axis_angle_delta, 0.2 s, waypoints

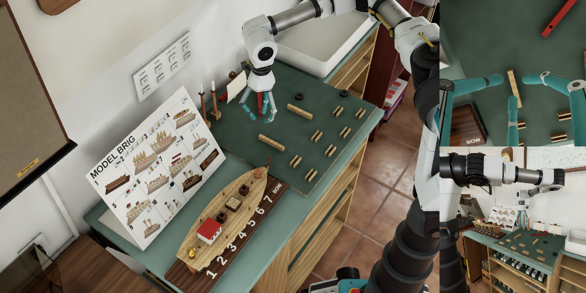R 427 -434 933, -1 0 -100, -99 -17 1, 33, tips 0 -23 199, 20 12 199, -19 12 200. Base. Camera 458 686 2112, 7 -64 -76, -100 -4 -6

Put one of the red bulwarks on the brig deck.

position: -0.1 -6.6 -2.5; rotation: -0.03 -0.11 -0.99 4.1; gripper: 3.3; thumb: 0.0 0.0 0.0; index: 0.0 0.0 0.0; middle: -0.1 0.0 0.0
base: 0.0 0.0 0.0
